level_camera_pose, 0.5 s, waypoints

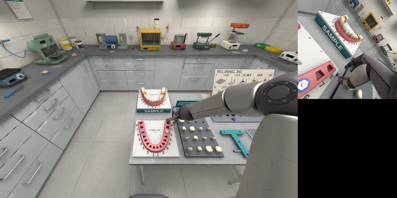R 158 515 379, -1 100 0, -4 0 100, 16, tips 12 20 104, 12 59 105, 6 37 63, -8 34 55. Base. Camera 566, 0 67 74, 100 0 0
R539629345499600500496500600016t500500500i500500500m500500500r500500500 B500500500

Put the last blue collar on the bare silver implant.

R543634349500600500470500595016t501500501m500500499
